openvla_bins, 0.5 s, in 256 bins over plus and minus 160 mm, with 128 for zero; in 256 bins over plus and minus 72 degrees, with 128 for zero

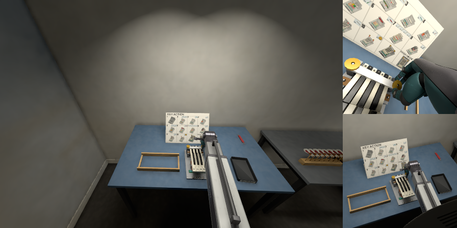R 264 270 962, -1 88 48, 22 -47 86, 19, tips 16 29 122, 24 63 122, 5 63 123, -8 28 65, -17 31 57. Base. Camera 872, 0 -83 -56

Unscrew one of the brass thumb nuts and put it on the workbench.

127 128 128 128 46 74 10 127 128 128 128 128 128 128 128 128 128 129 127 128 128 128 128 128 128
